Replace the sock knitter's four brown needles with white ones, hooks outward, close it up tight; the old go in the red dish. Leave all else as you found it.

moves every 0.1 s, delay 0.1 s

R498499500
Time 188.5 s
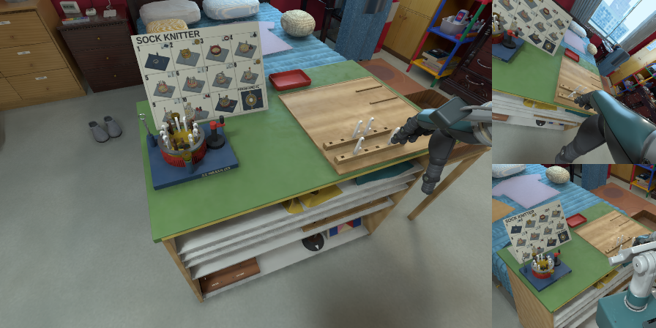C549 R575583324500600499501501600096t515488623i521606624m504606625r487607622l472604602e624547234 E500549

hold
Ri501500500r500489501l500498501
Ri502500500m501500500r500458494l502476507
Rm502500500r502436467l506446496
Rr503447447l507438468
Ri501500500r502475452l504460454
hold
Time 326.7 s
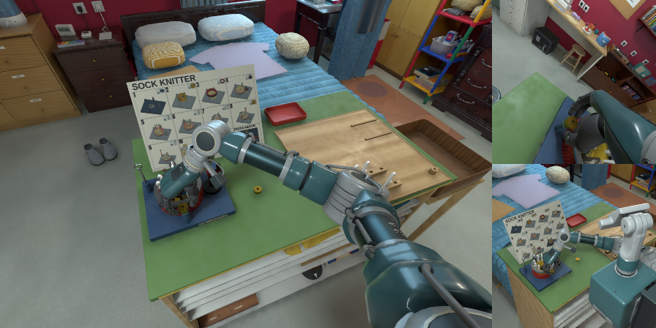C548 R459639339501600500404501472031t514524624i524570626m506570625r490540560l478540555e554600316 E480547

R499499498500554501500r500500502l500499502
R499499499501544501500r500500502l500500502
R498499499501525501500r500500502
R498499499
hold
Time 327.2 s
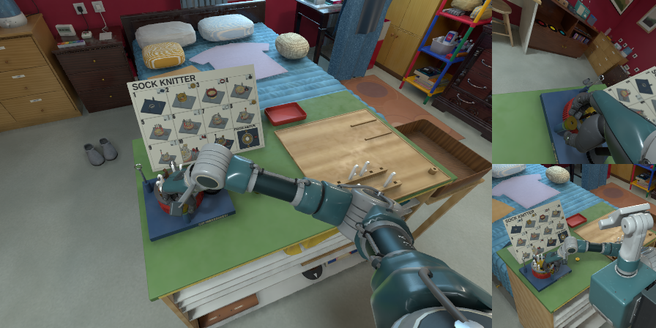C547 R458639339499600500412500548030t514524624i524569625m506570625r490540566l479539560e559606311 E480547

hold
R500499499500500500500t501505500i500496500m500495500
hold
Rt501505500m500495500
Rt500499500i500496500m500495500
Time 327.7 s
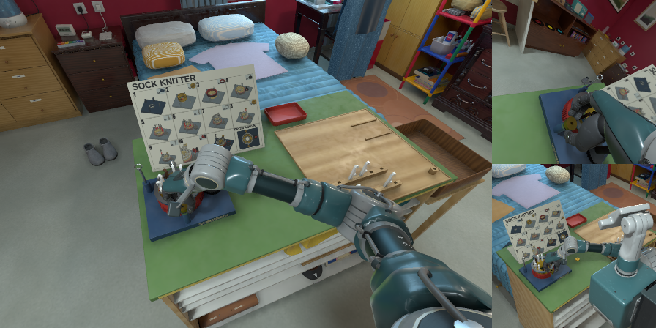C548 R458639339499600500412500548025t515527624i524566625m506566625r490540566l479539560e559606311 E480547

Rt500499500i500496500m500495500
Rm501500500
R499500498500491500500t500505499i499500500m500499499
R500501498500471499500t501512497i499498499m500496498r500500498l500500498
R500500498501454499500t501514497i499496499m500494498r500500497l501500497
R500499499501447500500i499494498m500493497
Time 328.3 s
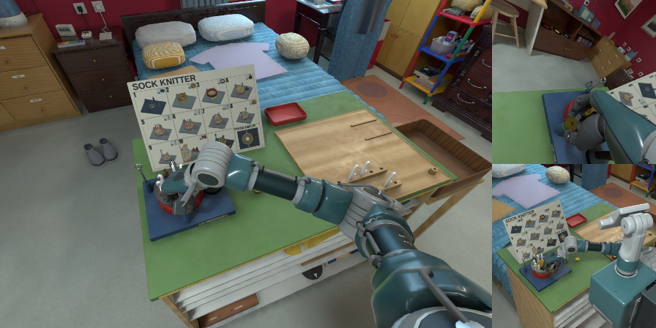C547 R458639339500600500406500533021t515528624i524564625m506563625r490540566l479539559e560604312 E480547

R499499499500446500500t500513497i499492498m500492497r500500497l501501497
R499500499499445500500t500515495i499492497m499491496r500500497
R499499499500444500500l500500498
R500499498500443500500r500500497l500500498
R500499498500442500500t499515496m500492497l500500498
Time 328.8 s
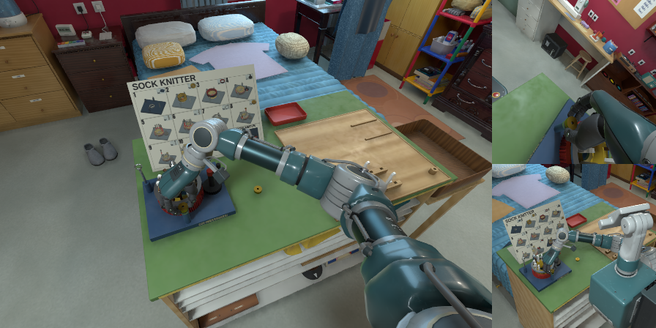C548 R458639339500600500423500437019t516529624i524563625m506563625r490540561l479540555e544595321 E480547

R500499498500442499500
R500499498500450499500r500501497l500501498
R500499498500470499500
R500499498500488500500
hold
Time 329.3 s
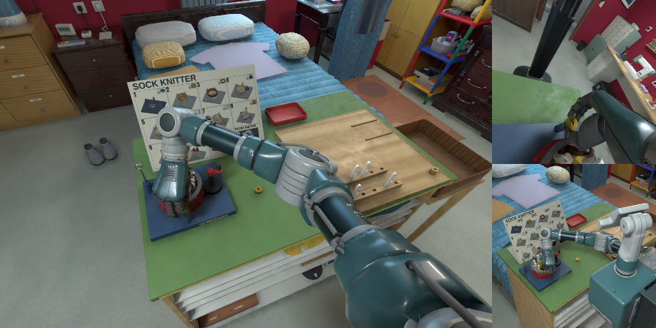C548 R459639339500600499488499401019t516529624i524563625m506562625r490541557l479541552e527589323 E480547

Ri499493498r499501499l500501499
Rt500514496i499494499m500493498
Rt500506499i500497500m500497499r500501500
R500499498500501499500t500499500i500501500m500501500r501499501l500499501
R500500498500516499500
R499500499500537500500t500499500i500502500m500502500e533511498
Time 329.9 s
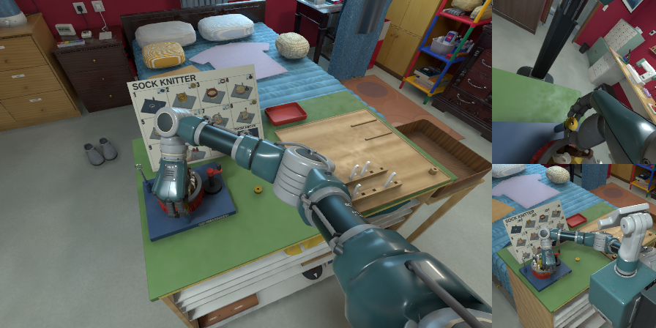C548 R459639339500600500487500401021t515527625i524563625m506563625r491541557l478541552e528590323 E480547

R500500499500552501500t500499500i500503500m500502500
R500499499500556501500t500497500i500504500m500503500
R500499499500557501500m500503500
R499499499500557501500i500501500m500502500
R499499499500556501500i500501500m500502500r500499502l501499503
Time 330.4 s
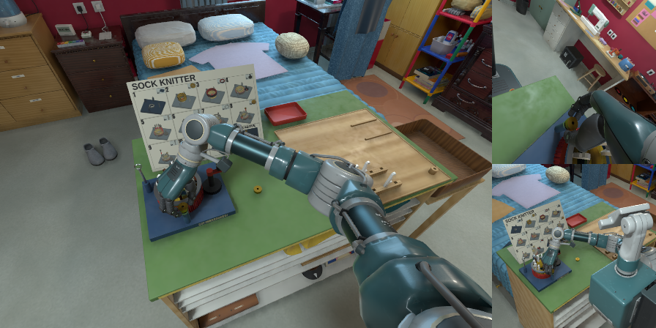C548 R459639339501600500421500439028t515524625i524567625m506567625r491541557l478541552e547596320 E480547

R498499498500555501500r499501505l501499504e529513485
R498499498500554501500r499500505l500499503e517520482
R499500498500554501500i500501501r500499504
R499499500501543501500t500501500r500499503l500500502
R499499500501523501500i500501500r500500502
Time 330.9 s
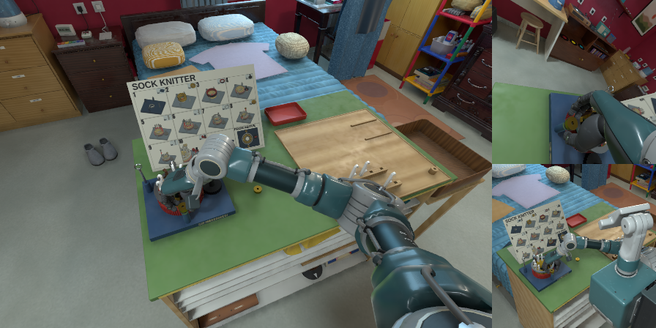C548 R458639339500600499404500529030t515524625i524568625m506569625r490540562l478539556e559604312 E480547

R499499500501507500500r500500502
Rr500500502l500500502
Rr500500502
Rt500503500i500498500m501497500l501500502
Rt500506500i500496500m501495500
